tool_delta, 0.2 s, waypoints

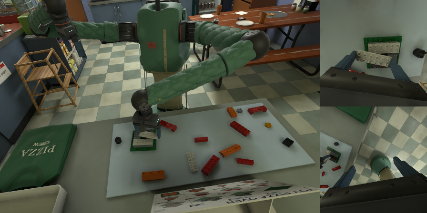R -450 330 818, 0 100 0, -73 0 68, 110. L -106 642 527, 0 100 0, -96 0 27, 95. Base. Camera 715, -5 66 75, 100 8 0

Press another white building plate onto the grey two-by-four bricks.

R500501500 L498521502499500482490 B500500500
